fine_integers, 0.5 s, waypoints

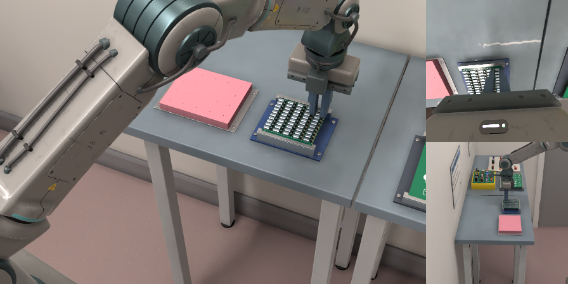R 671 -174 844, 0 0 -100, 15 -99 0, 9. Camera -48 -481 1651, 52 40 -76, 56 -83 -5
67069,-17380,84438,31322,2420,-54,914

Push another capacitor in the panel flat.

66017,-17610,84838,31328,2424,-69,958
